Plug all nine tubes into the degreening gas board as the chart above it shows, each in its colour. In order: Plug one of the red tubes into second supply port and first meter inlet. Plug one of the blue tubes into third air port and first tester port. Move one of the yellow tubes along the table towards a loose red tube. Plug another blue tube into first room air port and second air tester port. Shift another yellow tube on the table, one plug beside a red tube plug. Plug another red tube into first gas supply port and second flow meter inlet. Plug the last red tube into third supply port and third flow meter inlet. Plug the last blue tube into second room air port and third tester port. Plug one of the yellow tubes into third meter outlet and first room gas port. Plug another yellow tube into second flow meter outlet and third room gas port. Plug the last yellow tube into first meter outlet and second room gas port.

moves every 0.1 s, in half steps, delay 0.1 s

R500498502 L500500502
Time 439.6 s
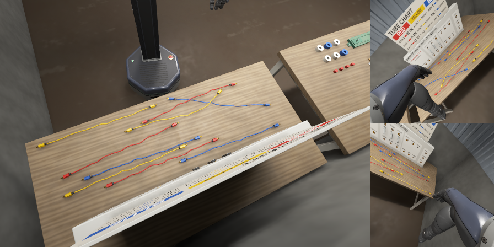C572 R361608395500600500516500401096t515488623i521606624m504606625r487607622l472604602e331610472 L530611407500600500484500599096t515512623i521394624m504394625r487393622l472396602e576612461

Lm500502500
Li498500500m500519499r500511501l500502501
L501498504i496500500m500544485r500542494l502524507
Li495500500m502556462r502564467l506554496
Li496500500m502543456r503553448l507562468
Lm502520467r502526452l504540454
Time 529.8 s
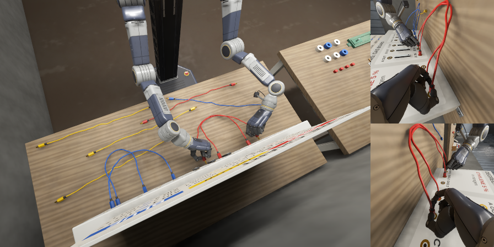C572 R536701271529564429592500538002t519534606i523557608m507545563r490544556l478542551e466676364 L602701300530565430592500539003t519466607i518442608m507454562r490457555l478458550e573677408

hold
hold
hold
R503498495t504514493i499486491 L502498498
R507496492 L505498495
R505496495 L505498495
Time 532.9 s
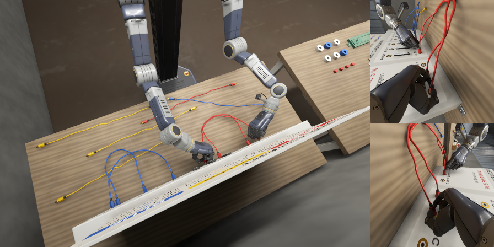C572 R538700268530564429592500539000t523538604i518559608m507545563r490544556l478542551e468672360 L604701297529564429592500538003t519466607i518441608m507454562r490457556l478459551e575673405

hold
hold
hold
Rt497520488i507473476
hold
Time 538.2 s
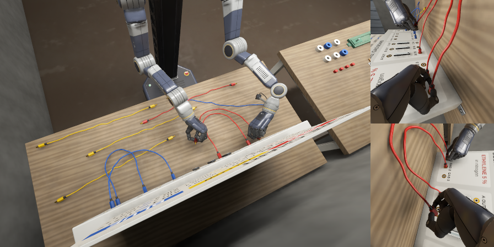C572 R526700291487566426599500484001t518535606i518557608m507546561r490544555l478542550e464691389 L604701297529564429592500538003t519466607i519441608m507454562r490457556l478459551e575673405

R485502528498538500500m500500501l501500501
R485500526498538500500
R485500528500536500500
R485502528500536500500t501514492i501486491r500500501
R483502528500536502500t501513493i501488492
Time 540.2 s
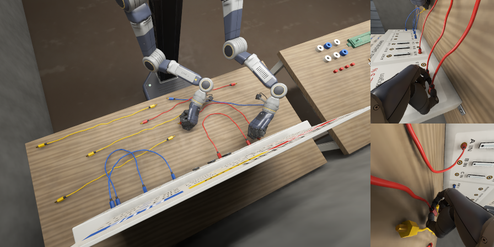C572 R510717319425564480525500403002t518534607i519558608m507545563r490544556l478542551e475691395 L604701297529564429592500538003t519466607i519441608m507454562r490457556l478459551e575673405

Rt501497500i500503500
Rt500496499i499504499 L505496495
Rt499488500i498513499m500499505r500498503l501499504
Rt497481504i497520501m500498507r500499503l500499503
Rt496481511i498520509m500499509r500499505l501498506
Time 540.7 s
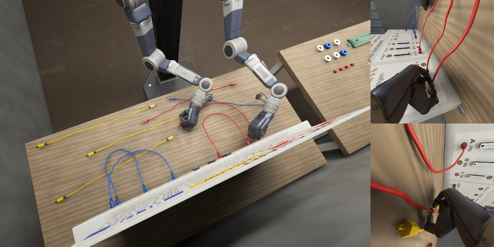C572 R510717319426564480526500403015t518525607i517567608m507544565r490542557l478541552e475691395 L604701297529564429592500538003t519465607i519441608m507454562r490457556l478459551e575673405

Rt496488509r500499503l500499503
Ri499507508m500501504r500497504l500500503
R498502502t499497502r500498504l500500502
Rt499497502r500499504
R496498511t499497502m500500501r500500502l501500502
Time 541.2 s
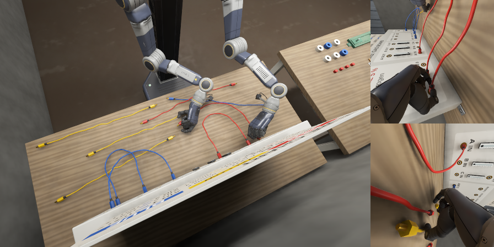C572 R510717319426564480526500403040t513509617i515585618m507544573r490540564l478540558e475691395 L604701297529564429592500538003t519465607i519441608m507454562r490457556l478459551e575673405

R492494520t501497501r500500502
R495476515t502499500
R499458504t502503496i500496494l500499501
R503458493t503513488i502488489
R503468487t502513489
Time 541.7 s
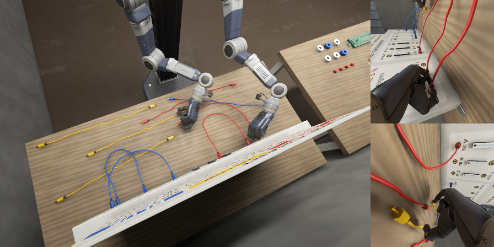C572 R509711322426564480526500403039t515509616i515582615m507544574r490540566l479539559e474691396 L604701297529564429592500538003t519465607i519441608m507454562r490457556l478459551e575673405

R501478487500502500500t502511492i502490495
R502486489t501507498i501494499
R501494494t501508499i500495500
R500498498t500505500
Rt500502498i501493497m500500499r500501499l500500499
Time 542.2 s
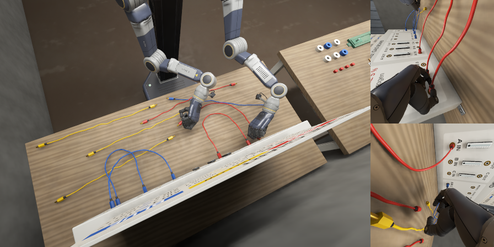C572 R510706319426564481525500403016t517525607i517569608m507544574r490540566l478539560e476690393 L604701297529564429592500538003t519465607i519441608m507454562r490457556l478459551e575673405

Rt500498500i500497500m499500500r500501500l501500500
Rt500501500
Rt501505499i501495499m500500499r500500499l501500500
Rt502515494i503486493m500500497r500500497l500500498
Rt500501500i500501500m500500501r500499500l500501500
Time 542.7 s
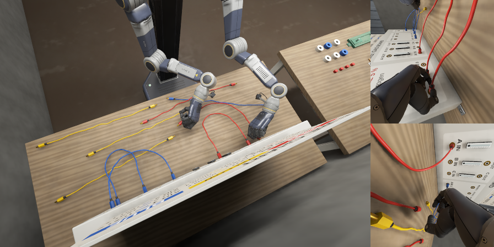C572 R510706319426564481525500403010t517529606i518563607m506544573r490540565l479539559e477690393 L604701297529564429592500538003t518465607i519441608m507454562r490457556l478459551e575673405

R500500500500498500500r500500501l500500501
R498500502500490500500m500500502
R497500505500480500500
R497500505500474500500
R498500502500470500500
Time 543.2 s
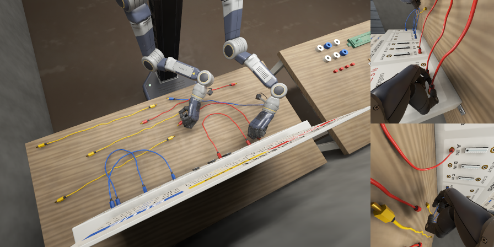C572 R510706319428564473535500406011t517529606i518566607m506544574r490540566l479539560e474691395 L604701297529564429592500538003t518465607i519441608m507454562r490457556l478459551e575673405

R496500503502470500500
R497500505502470500500
R499498504500472498500
R499500504498474498500
R496500503498480500500
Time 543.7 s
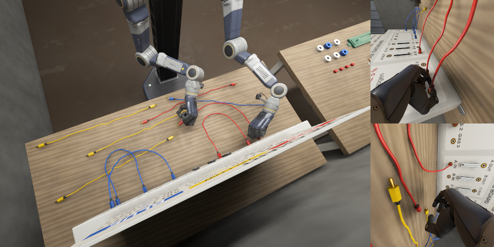C572 R510706319439565454560500420011t517528606i518566607m506544574r490540566l479539560e465694403 L604701297529564429592500538003t518465607i519441608m507454562r490457556l478459551e575673405

R498500502500486500500
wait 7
R498500500
hold
hold
hold
